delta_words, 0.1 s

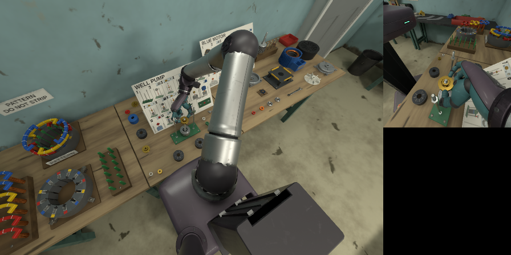R -37 692 435, 30 83 -47, -84 -1 -55, 24, tips 16 20 107, 17 73 108, 6 45 64, -10 43 57, -22 42 52. Base. Head -31 60. Camera 834, 0 87 50, 100 0 0

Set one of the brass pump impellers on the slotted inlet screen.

R down 49 tipaway 0 close 15t500503499i501496499m500500500l500500500
